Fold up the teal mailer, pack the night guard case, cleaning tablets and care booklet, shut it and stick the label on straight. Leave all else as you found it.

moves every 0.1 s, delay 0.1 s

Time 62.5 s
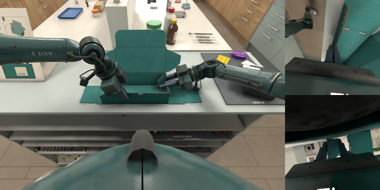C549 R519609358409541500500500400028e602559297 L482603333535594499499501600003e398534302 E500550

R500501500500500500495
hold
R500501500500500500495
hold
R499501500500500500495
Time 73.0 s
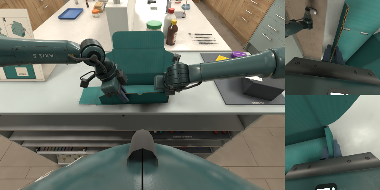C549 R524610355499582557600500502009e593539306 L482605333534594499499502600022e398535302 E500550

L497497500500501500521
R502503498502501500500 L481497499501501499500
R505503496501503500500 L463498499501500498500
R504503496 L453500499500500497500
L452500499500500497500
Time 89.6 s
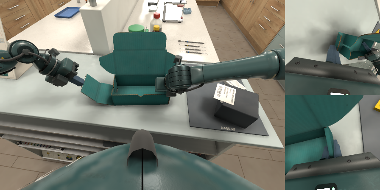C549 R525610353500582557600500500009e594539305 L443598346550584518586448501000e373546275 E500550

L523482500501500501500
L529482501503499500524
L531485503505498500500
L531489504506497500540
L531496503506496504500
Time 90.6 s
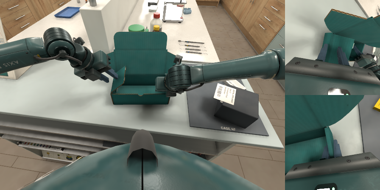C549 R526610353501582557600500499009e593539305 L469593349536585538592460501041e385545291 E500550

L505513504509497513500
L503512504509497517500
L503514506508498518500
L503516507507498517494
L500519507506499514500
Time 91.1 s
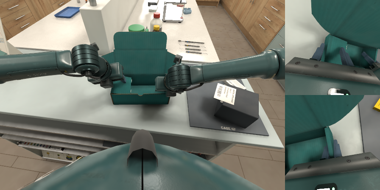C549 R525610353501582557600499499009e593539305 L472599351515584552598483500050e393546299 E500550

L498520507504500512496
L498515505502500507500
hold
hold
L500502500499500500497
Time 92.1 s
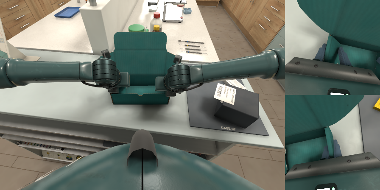C549 R525610353501582557600499499009e593539306 L471606354499582558600500501038e401548303 E500550

L498504501500501500490
L496503501500500500490
L497502500500500499490
L496503500499500500490
L496503500499500501490
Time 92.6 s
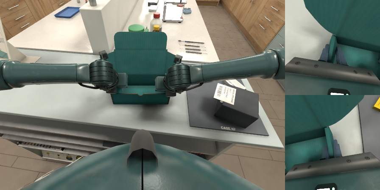C549 R526610353501583556600499499009e593539306 L470606354500580559600499501022e398548302 E500550

L497503500499500502490
L497503500499500502490
L498504500499500502491
L499504500499500502492
L500504500499500502493
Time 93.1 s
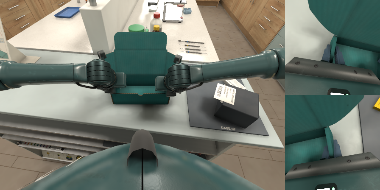C549 R526610353501583556600499499009e593539306 L469606354501580559600499501014e397548301 E500550

L501504500499501501495
L502504500499500500495
L502505500499500500497
L502511500
L502519500499500499500
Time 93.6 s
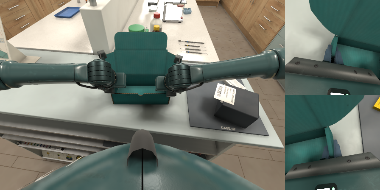C549 R526610353501583556600499498009e593539306 L468606354499580559600501501009e398548302 E500550

L502527500
L502533500498500499508
L501532500498500499508
hold
L502517501500500499500
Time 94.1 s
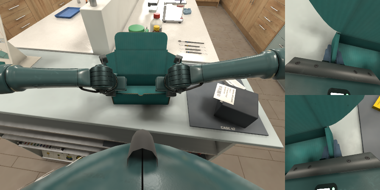C549 R526610353502583556600499498009e593539306 L468610354499581559600501500010e398550302 E500550

hold
hold
R497499501502498501519 L500509501500500499504
R497498500 L499502500
R498498499 L499501500
R500495497501501500540
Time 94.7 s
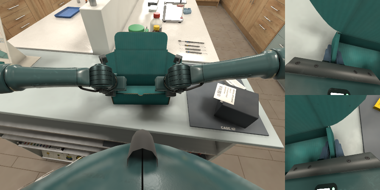C549 R525610352500582557600500500021e593539305 L468610353500582558600500500010e398550301 E500550

R502480487498506501540
R505465478494512502540
R515460476492515503536 L500501500501500500500
R527465481492516503500
R540479494492516503500
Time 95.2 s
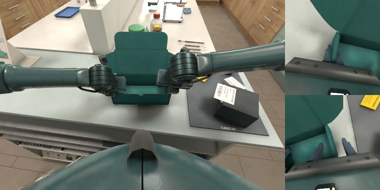C549 R528597345505586551599502485064e596533304 L468610353500581558600500500009e398550301 E500550

R547492508492516503500
R548500521492515503500
R544501529493515503500
R540502535493515502500e503499497
R537502538493515502500
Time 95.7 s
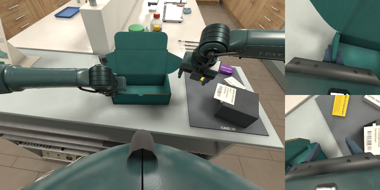C549 R550592350512592536591504458082e608531294 L468610353500581559600500500009e398550301 E500550

R534502539493515503500
R534503539493515503500
R533502539493515503500
R531502537493514502500
R520502523496508501500
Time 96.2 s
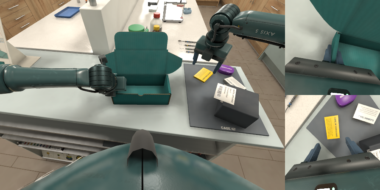C549 R569593370515597519575501434082e603532298 L468610353500581558600500500009e398550301 E500550

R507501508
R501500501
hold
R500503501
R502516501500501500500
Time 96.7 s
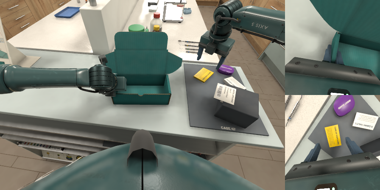C549 R574593376515598514570500429082e600533301 L468610353500581559600500500009e398550301 E500550

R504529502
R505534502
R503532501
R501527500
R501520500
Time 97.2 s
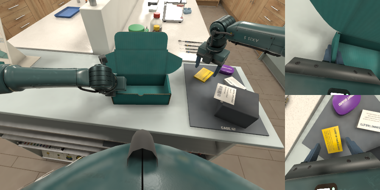C549 R576608376515598514570500428082e599540302 L468610353500581558600500500009e398550301 E500550

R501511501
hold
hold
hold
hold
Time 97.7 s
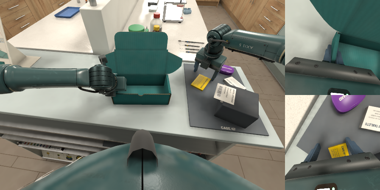C549 R576611376515598514570499428082e598542302 L468610353500581559600500500009e398550301 E500550

hold
R500484501498498503500
R499467500496496504500
R498459496495496505500
R495465489495496505500
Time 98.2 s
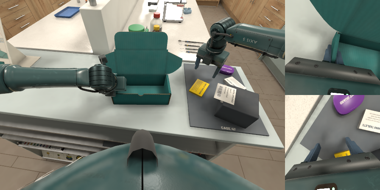C549 R576605376512599512572499430082e598539302 L468610353500581558600500500009e398550301 E500550

R490478478495495505500
R484491468495495505500
R482498463494496504500e515495488
R482499464494496504500
R489500477
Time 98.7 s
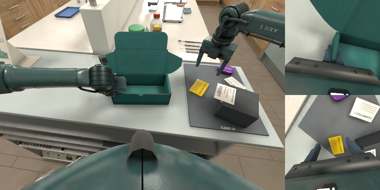C549 R569594362502600502578500437082e606534296 L468610353500581559600500500009e398550301 E500550

R496500492
hold
hold
hold
hold
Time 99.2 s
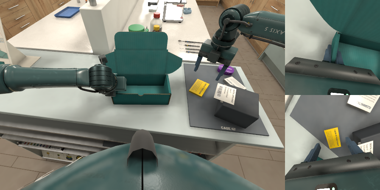C549 R567594358500600500578500438082e607534295 L468610353500581558600500500009e398550301 E500550

R500515500
R500530500
R500535500
R499531500
R499525500500500501500
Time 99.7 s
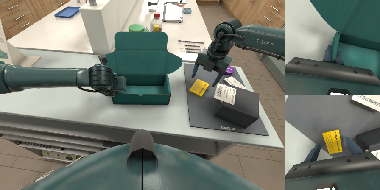C549 R567605358500600500578500438082e607538296 L468610353500581558600500500009e398550301 E500550

R500520500
R500511500
R500504500
hold
hold
R500502500500500500497
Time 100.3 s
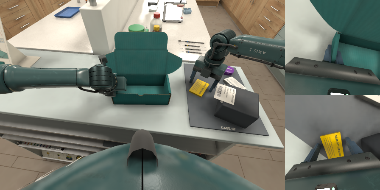C549 R567612358500600500578500438082e606542297 L468610353500581559600500500009e398550301 E500550

hold
R499501501501500501497
hold
R499502501500500501497
hold
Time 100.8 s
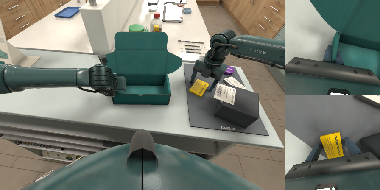C549 R567612358501600500578499438074e606542297 L468610353500581559600500500009e398550301 E500550

R498501501501500501497
hold
R499502501500500501497
hold
R498501501501500501497
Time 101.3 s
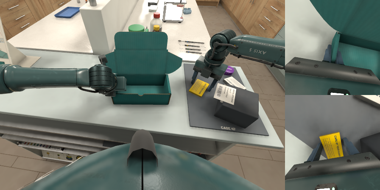C549 R567612358501600499578499438068e606542297 L468610354500581559600500500009e398550302 E500550

hold
R498502501500500501497
hold
R498501501500500501497
hold
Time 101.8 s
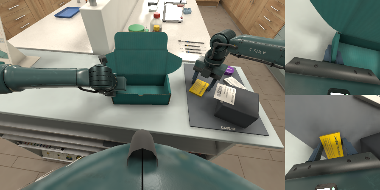C549 R567612358501600499578499438061e606542297 L468610353500581559600500500009e398550301 E500550

R499502501501500501497
hold
R499502501500500501497
hold
R498490501501497500500
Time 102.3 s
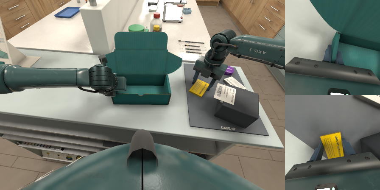C549 R567612358500600499578499438057e606542297 L468610353500581559600500500009e398550301 E500550

R497468500501491500500
R493453495500488500500
R484452488500487500500
R473464482500487500500e498482501
R463480477500487500500e495486503
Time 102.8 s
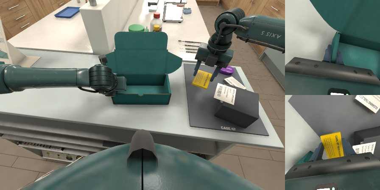C549 R562594354500600500588500452057e607535295 L468610353500581559600500500009e398550301 E500550

R455493477499487500500
R450499482499487500500
R447500491500487501500
R446501498500487501500
R447500504500487500500
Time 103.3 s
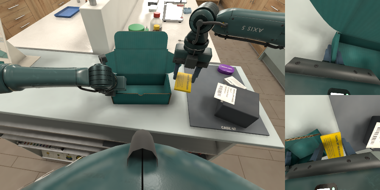C549 R534590346500600500597500477057e595531304 L468610353500581558600500500009e398550301 E500550

R447500507500487500500
R447500508500488500500
R447501508500488501500
R458500507500490501500
R479500504
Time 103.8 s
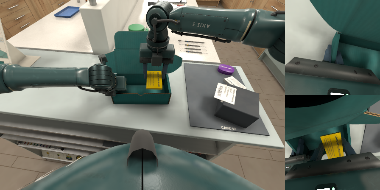C549 R507590350500600500600500499057e572532313 L468610353500581558600500500009e398550301 E500550

hold
R501500500500500500500
hold
hold
R503516501
R506531502
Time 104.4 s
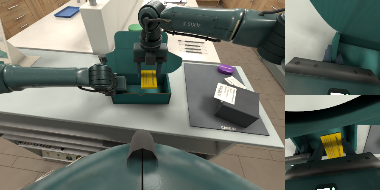C549 R506590350500600500600500500057e570532314 L468610353500581558600500500009e398550301 E500550

R506539501500501500500
R503537501
R501532500
R500524500
R500514502
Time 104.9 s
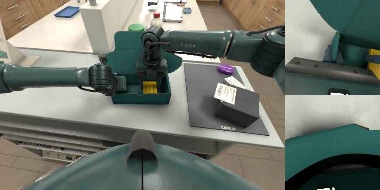C549 R508609351500600500600500499057e571542314 L468610353500581558600500500009e398550301 E500550

R500507504500500500515
R500503504
hold
hold
hold
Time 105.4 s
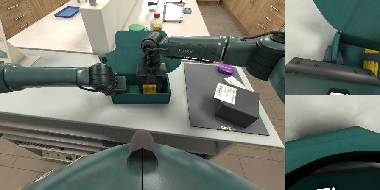C549 R508612352500600500600500499072e570543314 L468610353499582558600500501009e398550302 E500550

hold
R500486500e501489500
R500472500
R500465501
R502466500
R513463498501500500500
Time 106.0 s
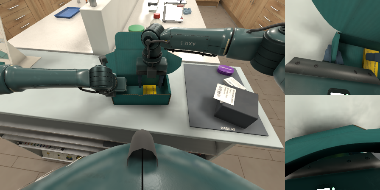C549 R508601352500600500600500499072e571537314 L468611353500581559600500500009e398550301 E500550

R526463495503499500500
R541474492503498500500
R550487491503498500500
R554495491503499500500
R555497492503499500500
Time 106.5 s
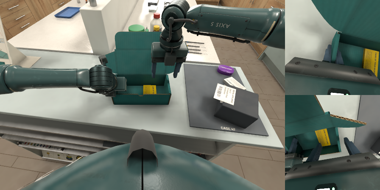C549 R526588348500600505600500502072e593531305 L468611353500581558600500500009e398550301 E500550

R555498495503498500500
R555499498503498500500
R555500503503499500500e533499470
R555500507502499500500
R555500510502498499500
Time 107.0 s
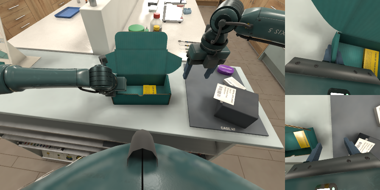C549 R556587347499599511600501504072e613531289 L468610353500581558600500500009e398550301 E500550

R555500513503498499500
R554500514503499500500
R554500515503499500500
R554501515504499500500
R553504514504499499500
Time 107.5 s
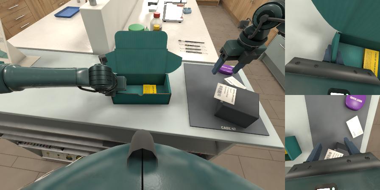C549 R585586353498599516600501507072e622534278 L468610353500581558600500500009e398550301 E500550

R548514513503499499500
R539521511503498500500e504506494
R523516506e502502497
R508506502
hold
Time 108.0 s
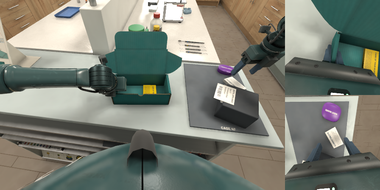C549 R604593358497598520600501510072e623536275 L468610353500581558600500500009e398550301 E500550

hold
hold
hold
R501515500
R501529500500501500500
R501535500
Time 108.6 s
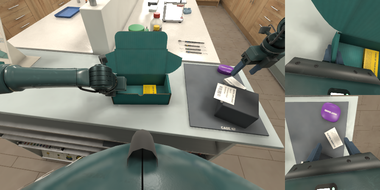C549 R605598358498598520600500509072e624538275 L468610353500581559600500500009e398550301 E500550

R501531501
R500525500
R500519500
R500511500
hold
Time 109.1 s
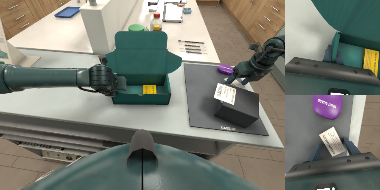C549 R605611358498598521600500509072e623541276 L468610353500581558600500500009e398550301 E500550

hold
R500500500500500500497
hold
R500500500500500500497
hold
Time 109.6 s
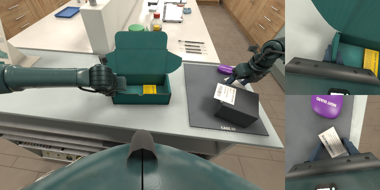C549 R605611358498598521600500509066e623541276 L468610353500581558600500500009e398550301 E500550

R500500501500500500497
hold
R500500500500500500497
hold
R500500500500500500497
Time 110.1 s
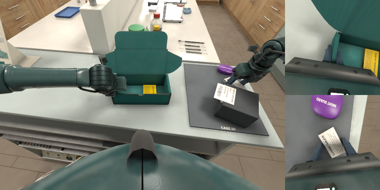C549 R605611358498598521600500509060e623541276 L468610353500581558600500500009e398550301 E500550

hold
R500500500500500500497
hold
R500500500500500500497
hold
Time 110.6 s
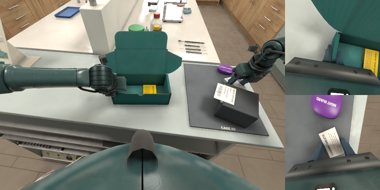C549 R605611358498598521600500509054e623541276 L468610353500581558600500500009e398550301 E500550

R500500501500500500497
hold
R500497500
R499477500
R497456499500501500500
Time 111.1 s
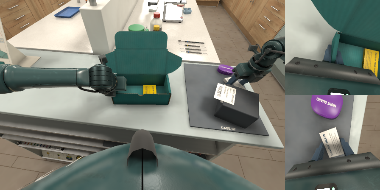C549 R605611358498598521600500509051e623541276 L468610353500581558600500500009e398550301 E500550

R488448496500502500500
R477454492
R464467488500501500500e499487501
R454481485500501500500e497491505
R449492483499501500500e495493508
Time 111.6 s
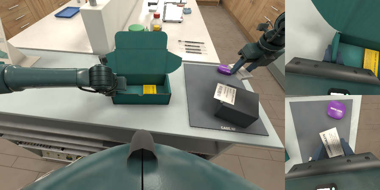C549 R596589355498598521600500507051e624535274 L468610353500581558600500500009e398550301 E500550

R447498482499502500500
R447500483
R446500484
R446501487500501501500
R445501491
